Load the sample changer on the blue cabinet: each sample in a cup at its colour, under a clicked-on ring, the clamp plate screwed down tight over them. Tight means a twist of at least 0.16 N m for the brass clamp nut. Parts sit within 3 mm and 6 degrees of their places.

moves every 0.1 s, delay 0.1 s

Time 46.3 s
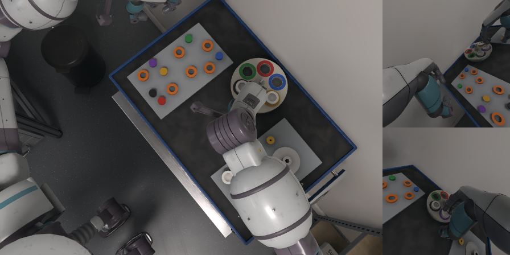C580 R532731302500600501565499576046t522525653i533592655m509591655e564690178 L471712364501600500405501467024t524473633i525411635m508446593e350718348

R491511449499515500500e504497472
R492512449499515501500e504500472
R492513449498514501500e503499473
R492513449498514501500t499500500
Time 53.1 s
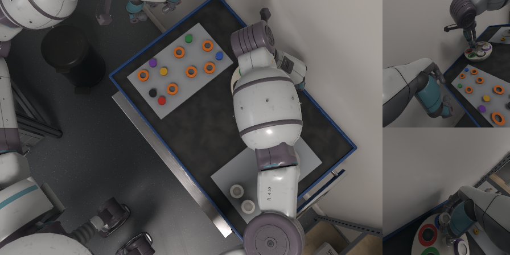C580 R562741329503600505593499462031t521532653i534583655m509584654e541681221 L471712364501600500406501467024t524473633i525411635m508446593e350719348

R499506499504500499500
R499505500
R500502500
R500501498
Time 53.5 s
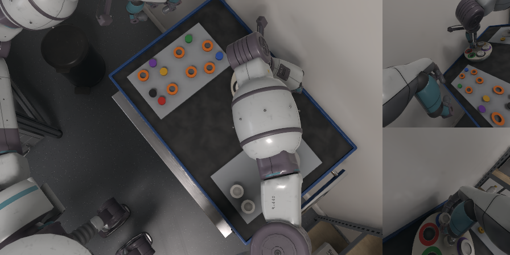C580 R562743328505599512593500462031t521532653i534583655m509584654e543681217 L471712364501600500406501467024t524473633i525411635m508446593e350718348

R500500499497500501500
R501500501494500502500
R501501504492500504500
R501502504491500504500
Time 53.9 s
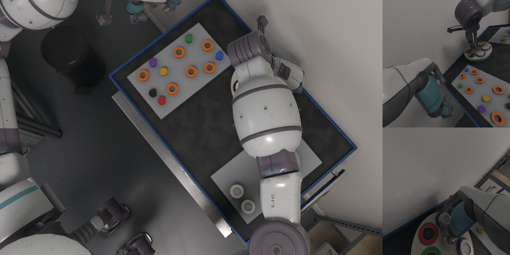C580 R562744328504599510593500462031t521532653i534583655m509584654e542681219 L471712363501600500406501467024t524473633i525411635m508446593e350718348

R501503503493500502500
R501504501
hold
R500502500
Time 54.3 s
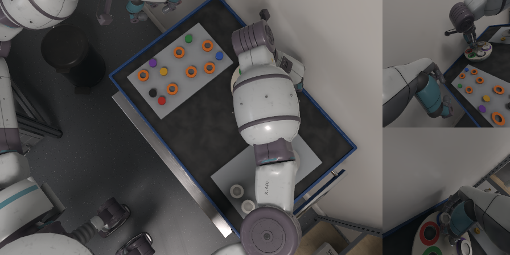C580 R562745329500600499593499462031t521532653i534583655m509584654e539683224 L471712364501600500406501467024t524473633i525411635m508446593e350718348

hold
hold
hold
R500501500
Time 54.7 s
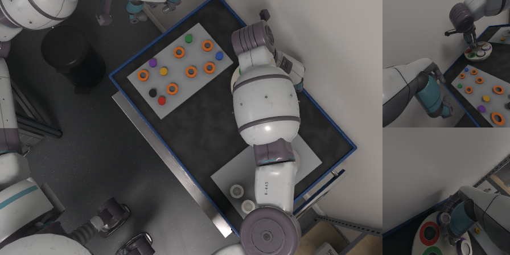C580 R562745329500600499593500462031t521532653i534583655m509584654e539683224 L471712364501600500406501467024t524473633i525411635m508446593e350718348

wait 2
R500501500500499500500t501506499i500497499m500498499
R500501500500498500500t500499500i500499500m500499500
R500500500i500501500m500501500
hold
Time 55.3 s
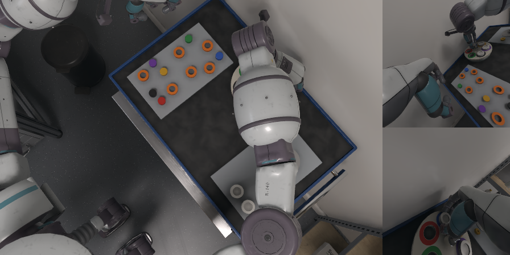C580 R562745329500600499593500464033t521531653i534584655m509584654e539683224 L471712364501600500406501467024t524473633i525411635m508446593e350718348

R500499500t500499500i500501500m500501500
R500496500i500501500m500501500
R500491500t500494500i500505500m500505500
R500485500t500494500i500506500m500506500
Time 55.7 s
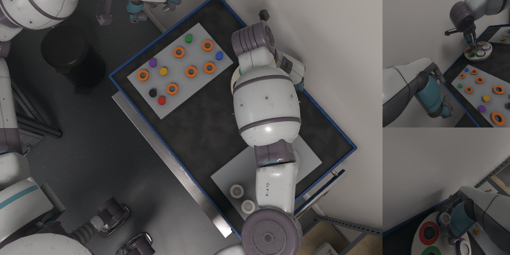C580 R562744329500600499593500464035t521530653i534585655m509585655e539682223 L471712364501600500406501467024t524473633i525411635m508446593e350718348

R498475496500498500500t500496500e498483494
R496465490500497500500
R492461478500495500500
R487465466500494500500
